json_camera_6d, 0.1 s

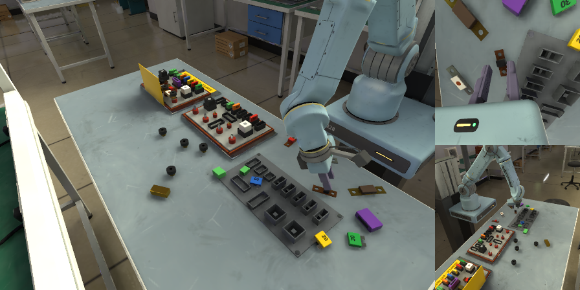R 260 91 616, 43 79 42, -44 60 -67, 28. Base. Camera 533, -6 -76 -65
{"arm": {"position": [0.260, 0.091, 0.616], "rotation": [0.784, -0.100, -0.613, -0.445, 0.599, -0.666], "gripper": 0.028}, "base": [0.000, 0.000, 0.000]}

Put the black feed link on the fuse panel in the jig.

{"arm": {"position": [0.261, 0.097, 0.622], "rotation": [0.791, -0.098, -0.604, -0.437, 0.601, -0.670], "gripper": 0.028}, "base": [0.000, 0.000, 0.000]}
